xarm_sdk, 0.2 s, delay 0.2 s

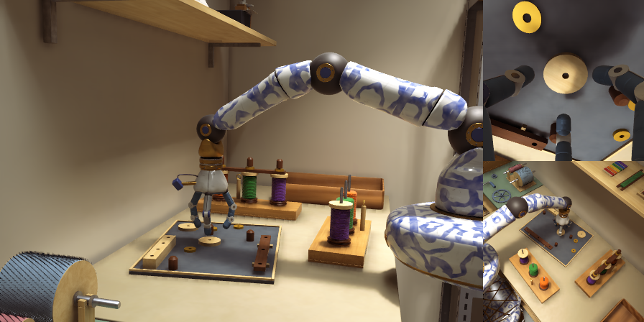R 666 -51 837, -1 0 -100, 17 -98 0, 68, tips 0 -42 147, 36 21 146, -37 21 147. Base. Camera 258 1121 1189, 27 -95 -14, -96 -27 2
arm.set_servo_cartesian([665.7, -51.5, 837.5, -179.9, 0.6, 9.9])
arm.set_gripper_position(408)
arm.move_thumb(0.0, -42.1, 146.6)
arm.move_index(36.1, 21.1, 146.4)
arm.move_middle(-36.6, 21.4, 146.7)
base.move(0.0, 0.0, 0.0)

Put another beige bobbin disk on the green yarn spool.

arm.set_servo_cartesian([668.4, -51.7, 835.5, -180.0, 0.1, 10.0])
arm.set_gripper_position(411)
arm.move_thumb(0.0, -42.2, 146.6)
arm.move_index(36.3, 21.1, 146.3)
arm.move_middle(-36.3, 21.3, 146.6)
base.move(0.1, 0.0, 0.0)
